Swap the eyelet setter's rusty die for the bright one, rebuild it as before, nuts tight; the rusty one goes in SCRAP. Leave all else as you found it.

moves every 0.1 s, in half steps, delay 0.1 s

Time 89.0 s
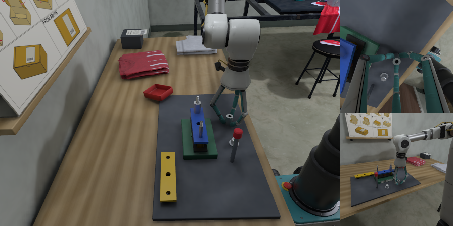C540 R542629394500600500600500499017t500485698i513508699m488507699e546537480

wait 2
R502500499t500502499i495498498m505498498
Rt500501500i500500501m500500501
Rt500499500i501500500m499500500
R502494499t500498500i501501500m499501500
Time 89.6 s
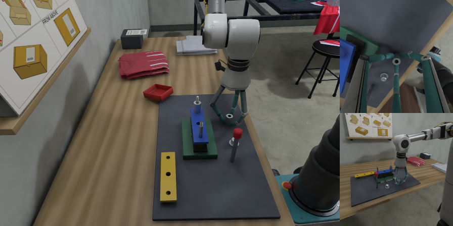C540 R542630394500600500600500499019t500485699i514508699m486508699e546537480

R502478499t500497500i502501499m498501499
R501454497t500497500
R499422498t500493500i506504500m493504500
R496396497t500497501i504502501m496502501
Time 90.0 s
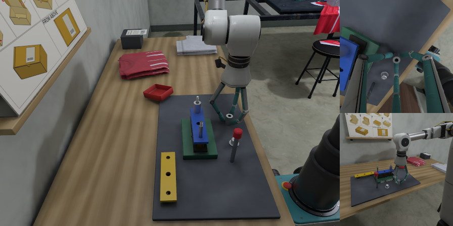C540 R542626394500600500600500499025t500481699i516509698m484509699e546536480

R489380496t500498501m497502501e505440506
R480374494e504436505
R459378493t500499500i501500500
R438392490
